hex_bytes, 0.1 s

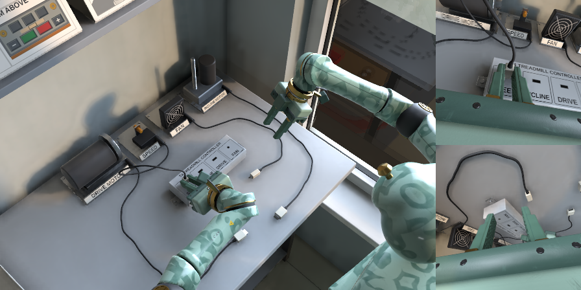R 137 1048 827, -44 88 -19, 45 3 -89, 44. L -95 1100 688, -65 44 62, 70 0 72, 13. Base. Camera 1162, -1 81 59, 100 1 0

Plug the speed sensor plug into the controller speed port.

8008008008008008009A9800800800800800800FFF800800800
